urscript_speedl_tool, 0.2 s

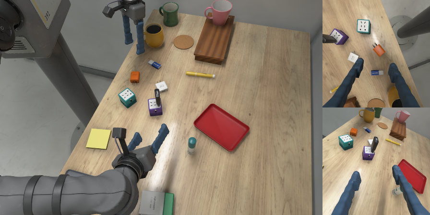R -69 610 292, 22 56 80, 90 -43 5, 80. L -134 568 643, -8 99 -15, -61 7 79, 64. Camera 748, -5 84 54, 100 6 0

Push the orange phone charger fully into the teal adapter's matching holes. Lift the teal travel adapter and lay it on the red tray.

speedl(in_tool([0.042, -0.028, 0.027, -0.16, 0.06, 0.18]), a=5) # right
rq_move(90) # right
speedl(in_tool([0.007, 0.000, 0.023, 0.02, 0.03, -0.20]), a=5) # left
rq_move(124) # left
